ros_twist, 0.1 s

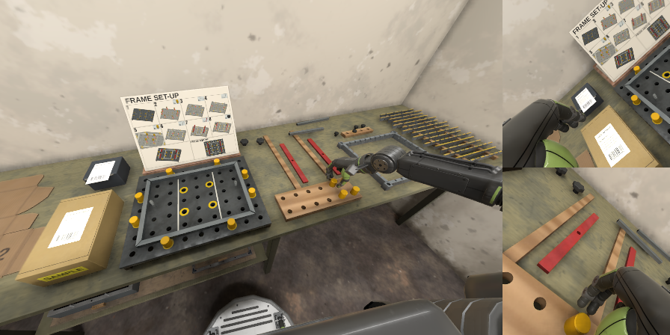R 479 -425 874, -1 1 -100, 98 18 -1, 35, tips 15 21 125, 24 72 125, 6 72 126, -10 40 66, -21 39 60. L 302 430 1179, 0 0 -100, -100 0 0, 96, tips 15 12 123, 21 -106 124, 4 -106 125, -13 -107 122, -28 -104 102. Base. Head -10 45. Camera 101 -14 1390, 70 -12 -71, -18 -98 0

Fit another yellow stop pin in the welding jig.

right_twist: {linear: {x: 0.004, y: -0.003, z: -0.008}, angular: {x: 0.00, y: 0.00, z: 0.00}}
right_gripper: {position: 0.035}
right_thumb: {thumb_x: 0.000, thumb_y: 0.000, thumb_z: 0.000}
right_index: {index_x: 0.000, index_y: 0.000, index_z: 0.000}
right_middle: {middle_x: 0.000, middle_y: 0.000, middle_z: 0.000}
right_ring: {ring_x: 0.000, ring_y: 0.000, ring_z: 0.000}
right_little: {little_x: 0.000, little_y: 0.000, little_z: 0.000}
left_twist: {linear: {x: 0.000, y: 0.000, z: 0.000}, angular: {x: 0.00, y: 0.00, z: 0.00}}
left_gripper: {position: 0.096}
left_thumb: {thumb_x: 0.000, thumb_y: 0.000, thumb_z: 0.000}
left_index: {index_x: 0.000, index_y: 0.000, index_z: 0.000}
left_middle: {middle_x: 0.000, middle_y: 0.000, middle_z: 0.000}
left_ring: {ring_x: 0.000, ring_y: 0.000, ring_z: 0.000}
left_little: {little_x: 0.000, little_y: 0.000, little_z: 0.000}
cmd_vel: {linear: {x: 0.000, y: 0.000}, angular: {z: 0.00}}
head: {pan: 0.00, tilt: 0.00}
